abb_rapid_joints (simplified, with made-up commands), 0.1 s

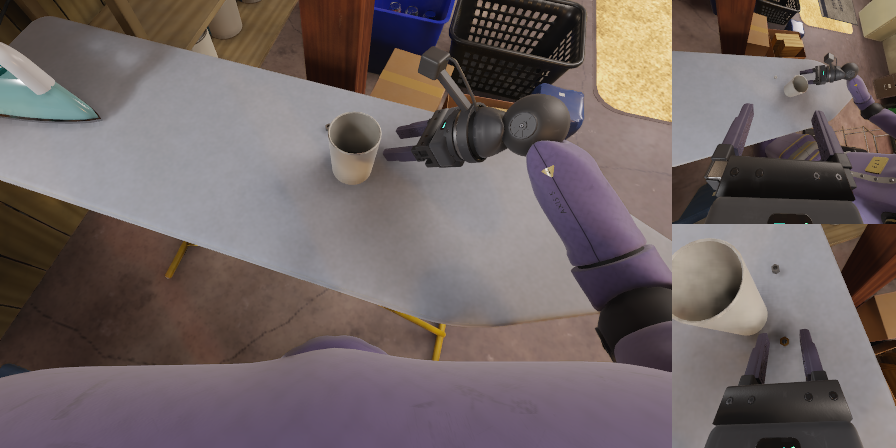R joints 30 32 -22 96 -111 62 -43, 436 -95 694, 37 66 -66, 87 -49 0, 35. L joints 48 68 0 118 -75 81 13, 378 197 965, 48 -63 -61, -56 -76 34, 68. Torso joints 202. Camera 137 0 1097, 39 0 -92, -1 -100 0
T_ROB_R: MoveAbsJ [29.5,32.2,-22.2,95.6,-111.1,62.4,-43.4], v10, fine, tool0;
T_ROB_R: g_MoveTo 35.0;
T_ROB_L: MoveAbsJ [48.0,67.9,0.0,118.3,-75.4,81.1,13.5], v10, fine, tool0;
T_ROB_L: g_MoveTo 68.0;
Set_torso [202.1];

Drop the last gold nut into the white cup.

T_ROB_R: MoveAbsJ [29.8,32.1,-22.4,95.1,-110.7,62.6,-44.1], v20, fine, tool0;
